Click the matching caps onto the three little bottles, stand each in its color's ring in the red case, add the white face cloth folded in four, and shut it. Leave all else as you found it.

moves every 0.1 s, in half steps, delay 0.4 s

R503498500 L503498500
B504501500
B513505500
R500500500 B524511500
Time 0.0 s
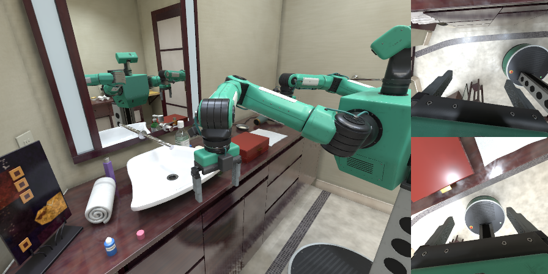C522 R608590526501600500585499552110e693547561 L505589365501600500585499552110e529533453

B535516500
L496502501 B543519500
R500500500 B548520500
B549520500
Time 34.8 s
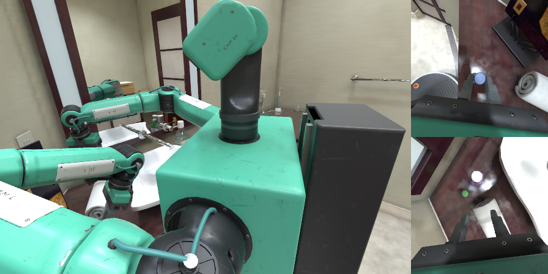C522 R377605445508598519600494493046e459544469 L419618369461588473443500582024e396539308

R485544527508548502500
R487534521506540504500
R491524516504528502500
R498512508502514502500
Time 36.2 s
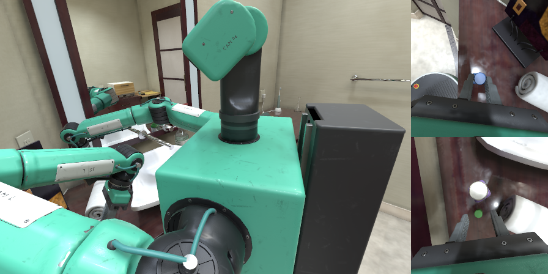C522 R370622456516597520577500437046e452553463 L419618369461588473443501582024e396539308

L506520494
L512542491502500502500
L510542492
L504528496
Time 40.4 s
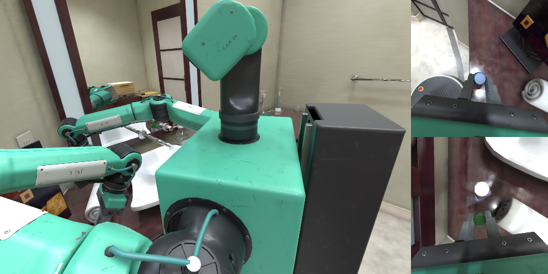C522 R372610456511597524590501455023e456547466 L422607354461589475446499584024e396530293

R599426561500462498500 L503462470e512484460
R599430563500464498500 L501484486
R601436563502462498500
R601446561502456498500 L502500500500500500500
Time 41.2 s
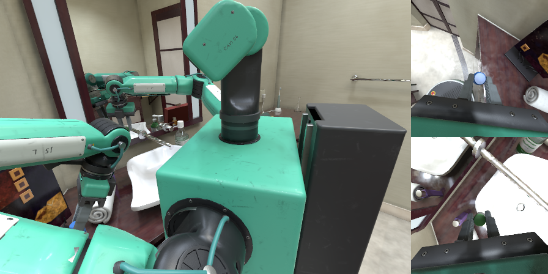C522 R411576480495596526598501517023e502534494 L423589340460588475448501585024e403515274

L500498496
hold
R504496498
hold
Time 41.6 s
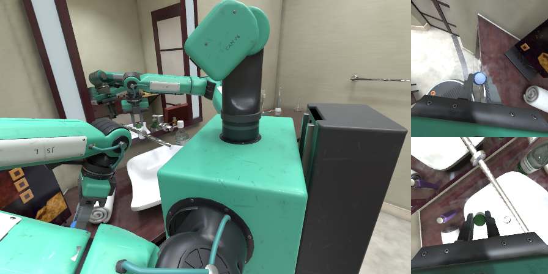C522 R417577484490597524593500536023e510537497 L423589340460588475448500586024e403516274

hold
E498500
E481503
E452508
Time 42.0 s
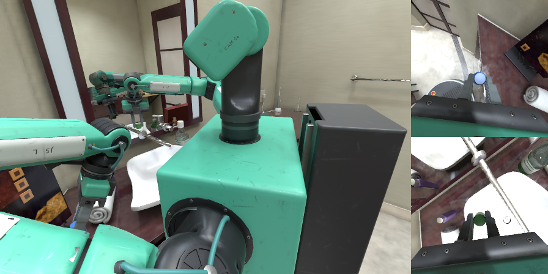C522 R417577484490596524594501535023e510537497 L424589340460588475448500586024e403515274

E422514
E407516
E415515
E442510
hold
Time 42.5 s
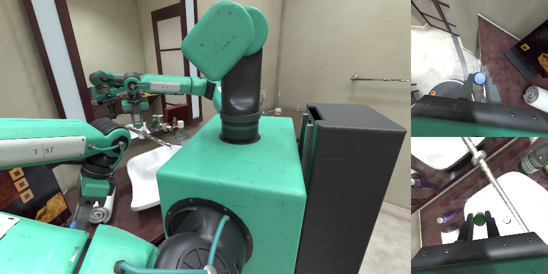C522 R417577484490596524594501535023e510537497 L423589340460588475448500586024e403515274

hold
hold
hold
hold
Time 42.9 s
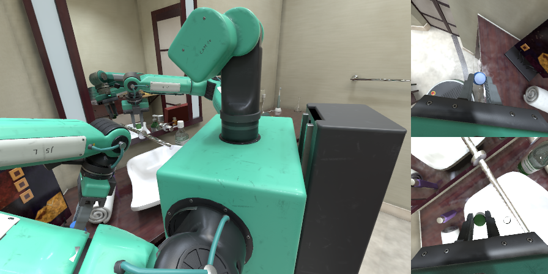C522 R417577484490596524594501535023e510537497 L423589340460588475448500586024e403515274

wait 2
B498496499
B495489497
B492481495
B489473493
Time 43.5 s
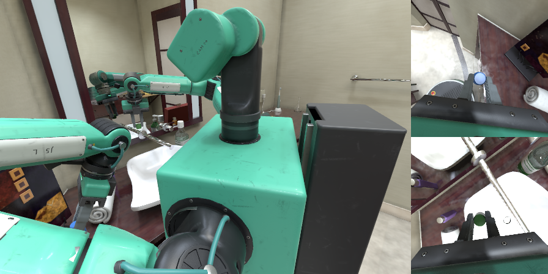C522 R417577484490596524594501535023e510537497 L423589340460588475448500586024e403516274

B485465491
B482458489
B480451488
B477446486
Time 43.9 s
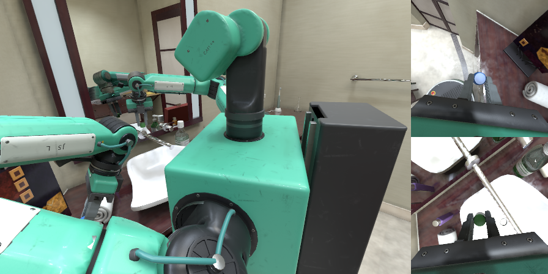C522 R426577493491596525594500534023e518537503 L430589349460588476450500586024e408515282

B475442485
B474440484
B473437483
B473437483
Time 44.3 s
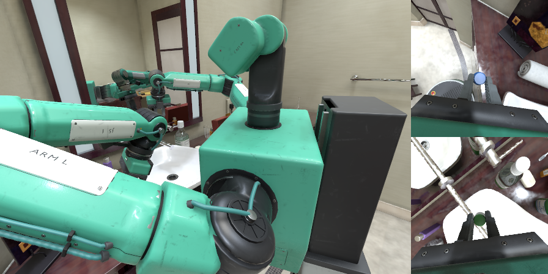C522 R445577512492596525595500530023e540537520 L444589367459588478453500588024e421515303

B473437484
B473438484
B474440484
B476444485
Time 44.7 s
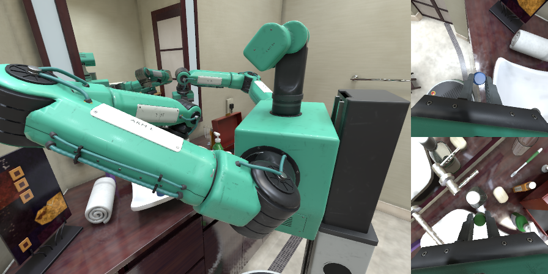C522 R474577537493596525597501526023e569537541 L466589393458588479457500590024e439515330

B478449486
B481455488
B484461490
B487468492
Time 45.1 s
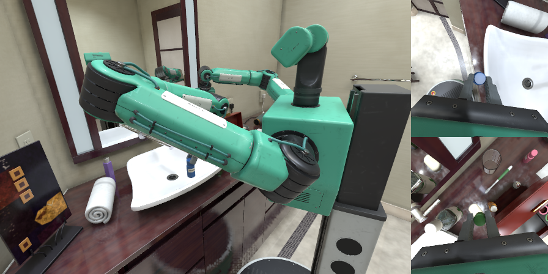C522 R504577561494597525598501521023e598537559 L489589417457588481461500592024e458516355

B490476494
B493485496
B497493498
B499495498
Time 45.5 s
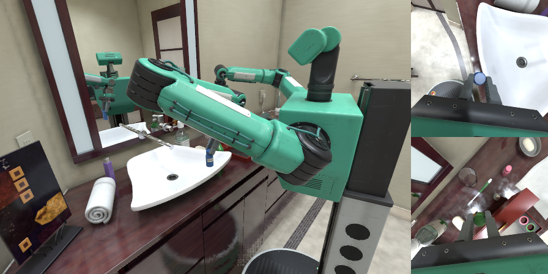C522 R523577575495597526598501518023e617537571 L504589432456588483464500593024e472516371

B498490497
B496481496
B495472494
B493463491
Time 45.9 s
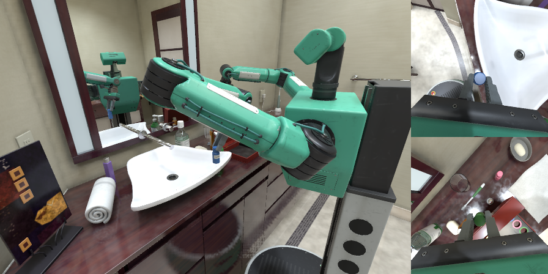C522 R528577578495596526599500517023e623537574 L507589435456588483465500594024e475516375

B491456489
B490449488
B489444487
B488439486
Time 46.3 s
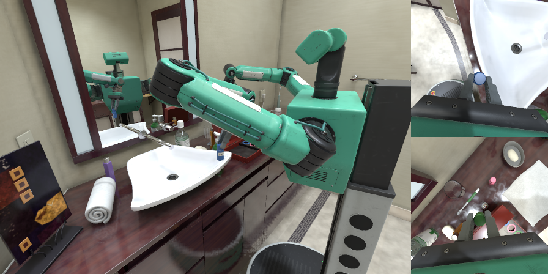C522 R539577589496596526599500515023e634537583 L516589446456588484467500594024e482515387

B487436485
B486433484
B486432483
B486432483
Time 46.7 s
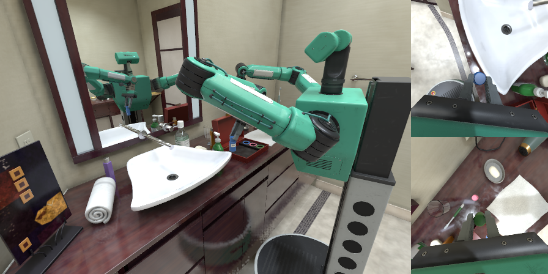C522 R563577610497596526599500511023e657537600 L533589468455588486471500596024e498515410

B487434484
B487436485
B488440486
B489445487
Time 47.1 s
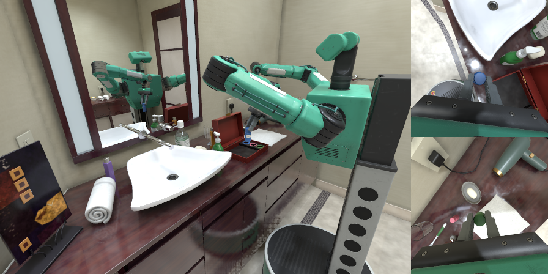C522 R593577635498597526600501506023e686537619 L557589495454588488476500597024e518515438

B490451488
B491457489
B493464491
B495473494
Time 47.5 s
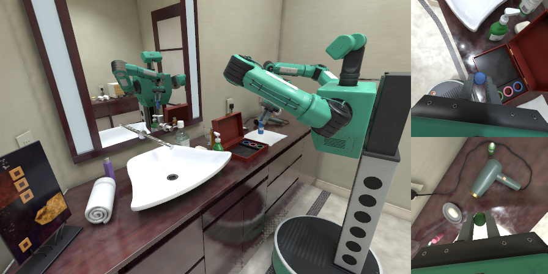C522 R621577655499597526600501502023e713537636 L578589517454588490480501598024e537516462

B497482496
B498491498
R497496494501500499500
hold
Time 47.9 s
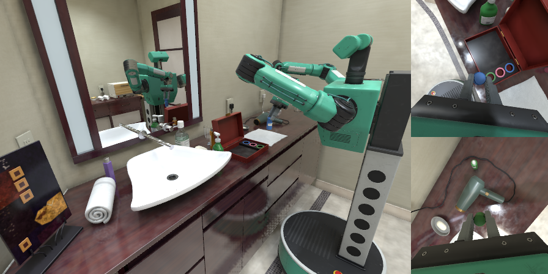C522 R638577667499597526600501499023e729537645 L592589530454588491482501598024e549516476

hold
hold
hold
hold
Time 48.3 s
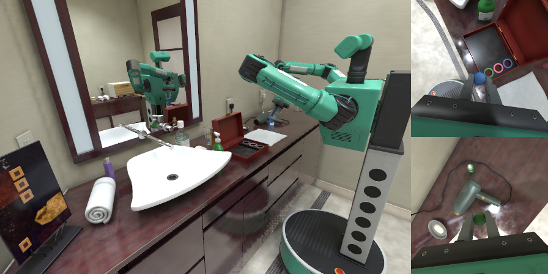C522 R640577668500596527600500499023e731537647 L593589531454588492483500599024e551516478

hold
R500500500
R498522525500498500500
R494548555
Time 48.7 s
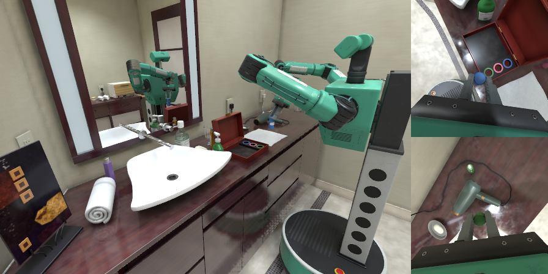C522 R640577669500596526600500499023e732537647 L594589532454588491483500599024e551515478

R490570579500496500500
R487582594501494501500
R487588599501494501500
R489588601501494501500
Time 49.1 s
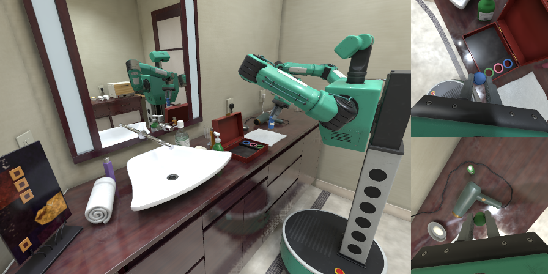C522 R639582675500597526600500500023e731540647 L594589531454588492483500599024e551516478

R487588602503494500500e451530508
R486584598503494500500
R488568581503494500500
R494550558501496501500
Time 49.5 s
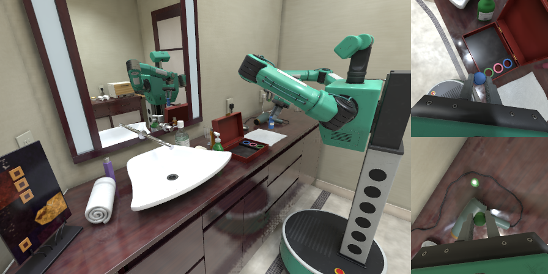C522 R637602696499597525600500504023e725547650 L594589532454588492483500599024e551515478

R498524531
hold
R500496497
hold
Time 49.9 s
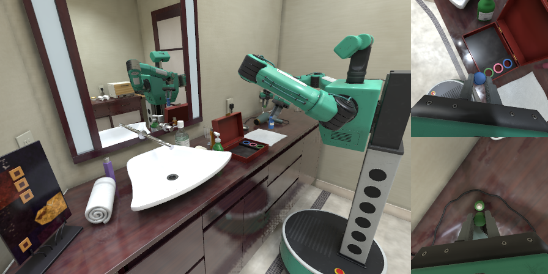C522 R634618715498597525600500507023e714554651 L594589532454588492483500599024e551515478

hold
R499522496
R499544496501498499500
R500542497
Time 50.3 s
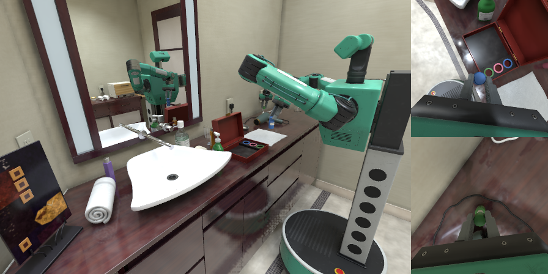C522 R634619716498597526600500508023e713554651 L594589531454588492483500599024e551515478

R500528497
R500518497
R501518496
R501518496
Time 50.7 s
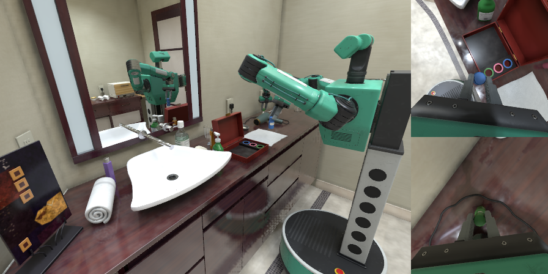C522 R634626716498597526600499508023e712557651 L594589532454588492483500599024e551515478

R500516497
R500514497
R500512497
R501506499
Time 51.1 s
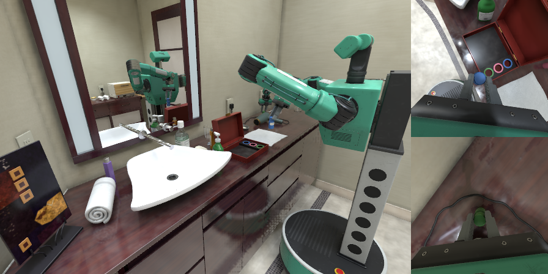C522 R634630716498596526600500508023e712559651 L594589531454588492483500599024e551515478

R501500499
R501498499
hold
R501498496
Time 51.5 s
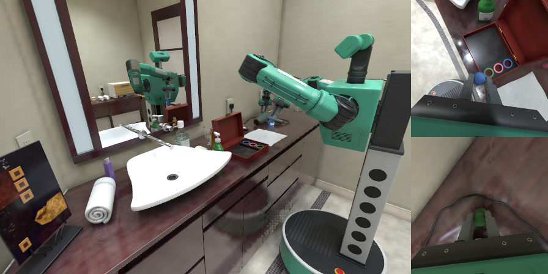C522 R634630716498596527600500508023e712559651 L594589531454588492483500599024e551516478

hold
R500492497 L497502500500502500500
R500464497 L483516514500512500500
R500426497 L466532532500526500500
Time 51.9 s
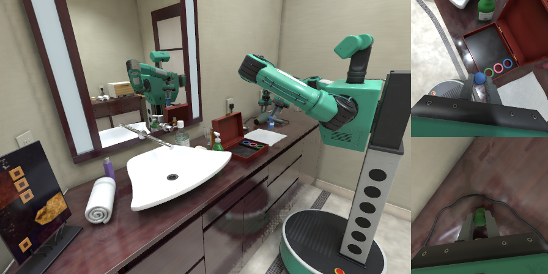C522 R634630716498596526600500508023e712559651 L594589531454588492483500599024e551515478

R501392496 L448550547500538500500
R498380487e500450494 L437560559503546500500e471556483
R482404455500498500500 L433564563503550500500e473556479
R465442416 L433564563500552500500e473558479
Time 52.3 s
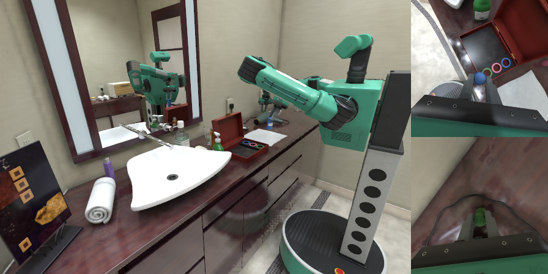C522 R634623716498596526600500508023e713556651 L590593536453588496492501600024e549519478

R453476390500498500500 L434566565500552500500e476552479
R449496380 L437564562503550500500
R449504375499498499500 L448550550503542500500
R447506373497496500500 L464534534501530501500
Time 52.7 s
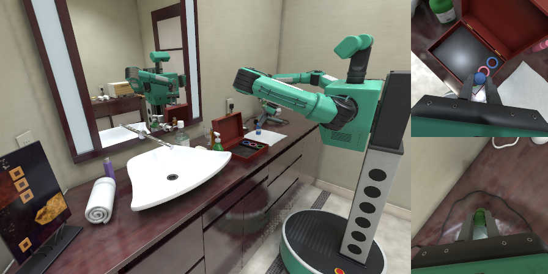C522 R630603707498596527600500509023e715547650 L576607549455589512528501596024e543531474

R447506373499496501500 L482518519501516501500
R449508375e452490495
R449508375500498500500e443488492
R447508376499496499500e435492490
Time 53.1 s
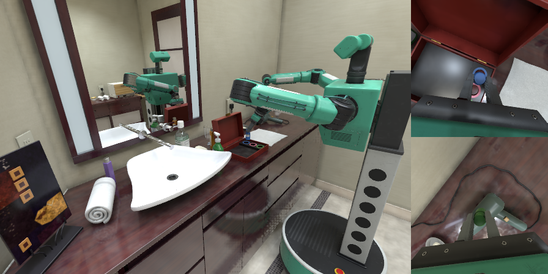C522 R619603681497596526599500511023e712545649 L565618561461588526555500583024e540540471

R447508376e429494487
R447510376499498501500e426496484
R450516379499498501500e422498480
R455524386
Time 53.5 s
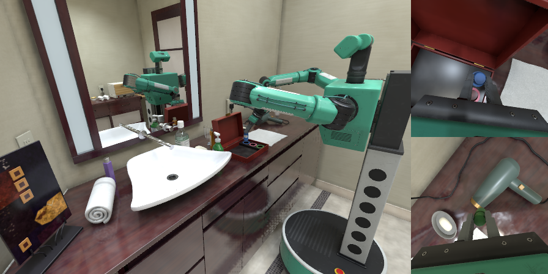C522 R607605654497596527599500513023e702543648 L564619562461588527557500582024e540540471

R466534414500496500500
R478540448
R493526476499498501500
R500508494
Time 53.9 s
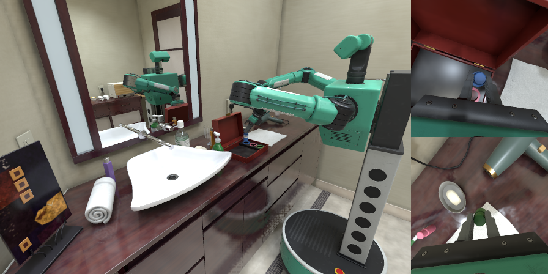C522 R596609629496596526599500515023e686542644 L564619562461588527557500582024e540540471

R503498500
hold
L500498497
hold
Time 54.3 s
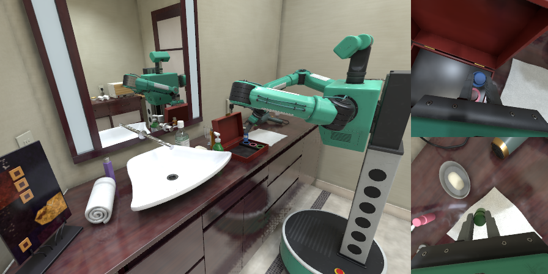C522 R593615622496596526599500516023e680544642 L564619562461588527557500582024e540540471

R503498500
R504498501
hold
hold
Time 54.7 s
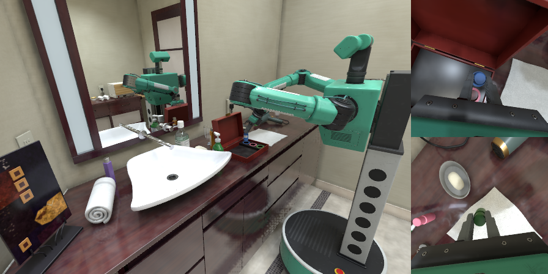C522 R593615622495596526599500516023e680544642 L564619561461588527557500582024e540540471

hold
L503512503
L506526506
L506528503
L503524500
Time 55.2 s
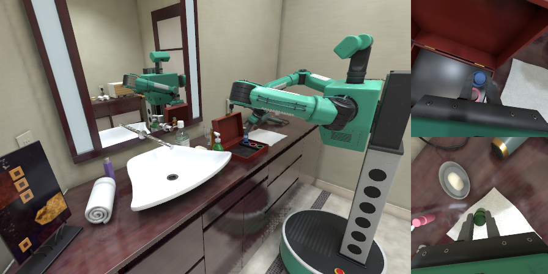C522 R594615622495596526599500516023e681545642 L564619561461588527557500582024e540540471

L501522499
L501520499
L501510499
hold
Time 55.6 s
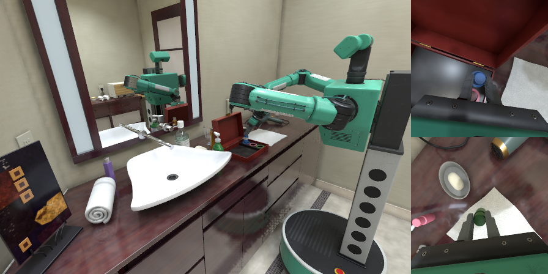C522 R593615622495596526599500516023e681544642 L565624562461588527557500582024e539544473

hold
L501500499500500500522
R501496499
hold
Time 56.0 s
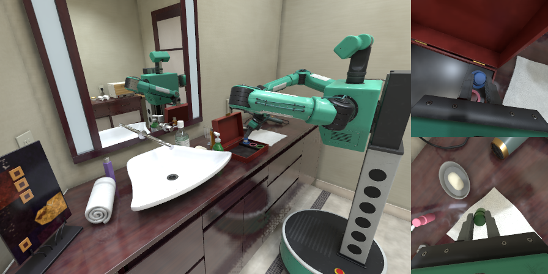C522 R594615622495596526599500516023e681544642 L565627562461588527557500582024e539545474

hold
hold
R501498493 L501492499
R497500463 L496470490499500499500
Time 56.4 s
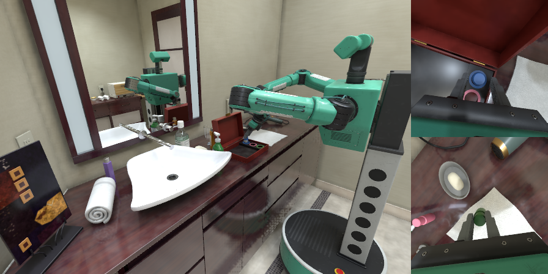C522 R594615622495596526599500516023e681544642 L565627562461588527557500582046e539545474

R492502425500498500500 L487448476497500494500
R486502391500494500500 L468444444493500487500e497466419
R483502369500494500500 L451454413486500480500
R483502360499496499500 L441462400484500476500
R483502360499494499500e413496443 L438464398484500476500
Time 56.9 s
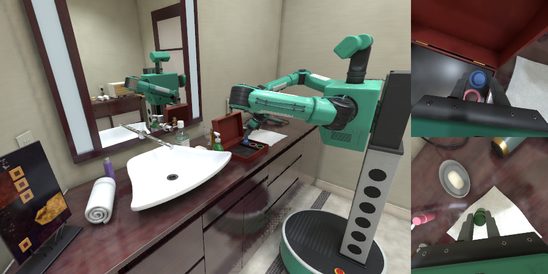C522 R593615617495596526599500517023e677544641 L564623561462589526557500582046e539542469

R483502363499494499500 L439466399484500476500
R484502364500494500500 L442464399483500478500
R484504364500494500500 L442464399483500478500
R485502369499496501500 L445466405483500478500
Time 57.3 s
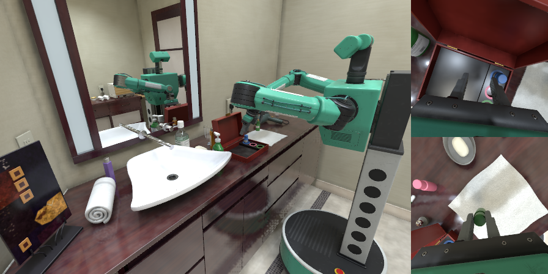C522 R589616589495597526598500520023e660543631 L552614543476595518557500582046e539540443

R489500391499496501500 L454472421484500482500e515506453
R493500421 L468478444490500487500e511500474
R497500460 L485486472493500493500
R501498490
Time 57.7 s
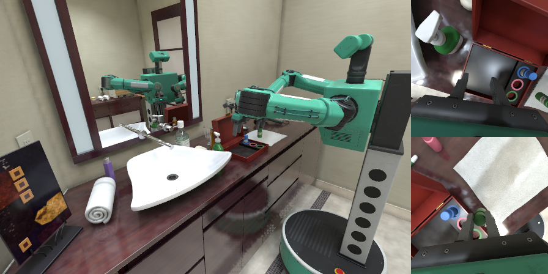C522 R585617559494596526597499525023e642544614 L539606521492599507558499582046e544543423

R503498503
hold
R501498499500498500500
hold
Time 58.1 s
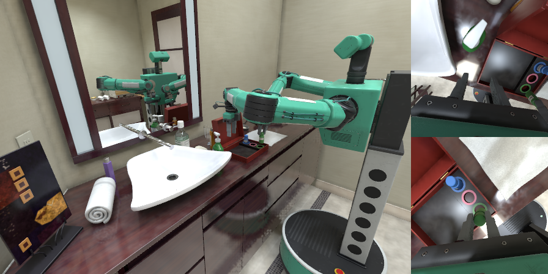C522 R583617544493596526597500526023e636544607 L533603511501600500558499582046e545543419

R503498500500500500500
L506498503
hold
hold
